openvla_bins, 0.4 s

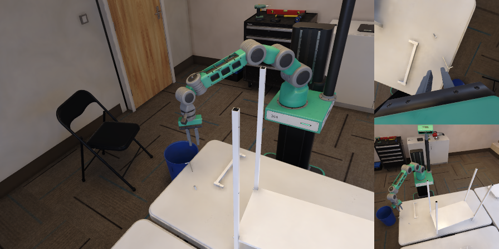R 36 91 1368, 17 85 49, -98 12 13, 26. Camera 1050, -11 -81 -58

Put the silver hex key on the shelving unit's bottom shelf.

118 181 172 111 103 118 61
